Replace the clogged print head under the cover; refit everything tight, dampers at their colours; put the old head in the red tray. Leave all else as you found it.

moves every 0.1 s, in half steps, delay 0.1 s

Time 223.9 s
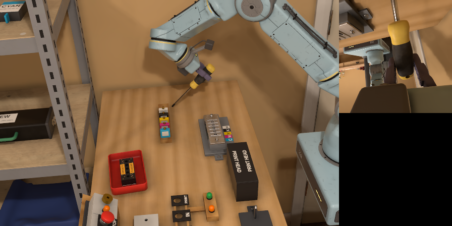C535 R519696571570572504494500600033e548621540

R482490495499498512500
R476482498499500520500
R468478498498500526500
R462474498498500532500
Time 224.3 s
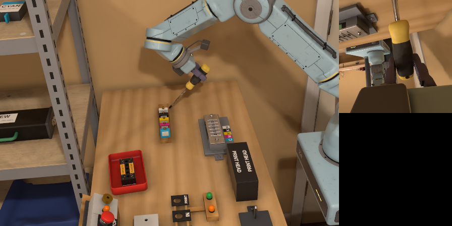C535 R514693570563578504493500600033e550618540

R458474499498500534500
R454476497498502534500
R452482495498500534500
R450482497498500534500
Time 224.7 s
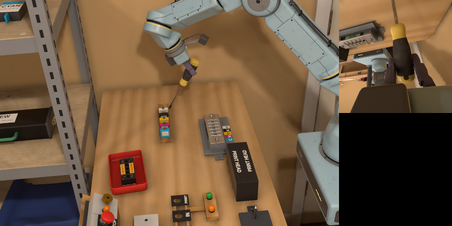C535 R505688569543590503494500600032e555614540

R450484497498500534500
R450488497498500534500
R454490497498500532500
R458494497498500528500
